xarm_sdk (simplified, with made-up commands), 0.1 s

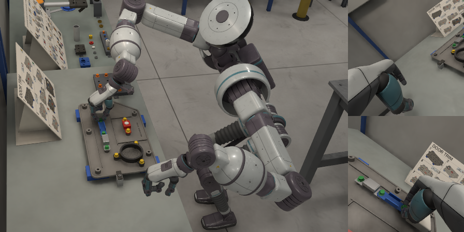R 710 124 78, 0 0 -100, 98 19 0, 0, tips 21 44 153, 24 73 155, 9 55 80. L 518 664 194, 1 -1 -100, -100 2 -1, 29, tips 22 -24 153, 22 -93 155, 9 -54 92. Base. Camera 717 1616 1348, -17 -75 -64, -98 14 10
right.set_servo_cartesian([710.1, 123.6, 77.7, -180.0, 0.0, 101.1])
right.set_gripper_position(0)
right.move_thumb(21.4, 43.7, 152.7)
right.move_index(24.4, 72.8, 154.7)
right.move_middle(9.0, 55.4, 79.8)
left.set_servo_cartesian([518.1, 664.5, 193.8, -179.4, -0.6, -91.4])
left.set_gripper_position(207)
left.move_thumb(21.6, -24.0, 153.1)
left.move_index(21.6, -92.5, 154.8)
left.move_middle(8.8, -54.2, 92.4)
base.move(0.0, 0.0, 0.0)

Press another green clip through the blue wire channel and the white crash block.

right.set_servo_cartesian([710.0, 123.6, 64.7, -179.9, 0.0, 101.1])
right.set_gripper_position(2)
right.move_thumb(24.3, 65.4, 144.8)
right.move_index(27.9, 51.6, 145.7)
right.move_middle(9.0, 55.5, 80.0)
left.set_servo_cartesian([518.3, 664.5, 193.7, -179.4, -0.7, -91.4])
left.move_thumb(21.3, -23.7, 153.1)
left.move_index(21.6, -92.1, 154.1)
left.move_middle(8.8, -54.3, 92.6)
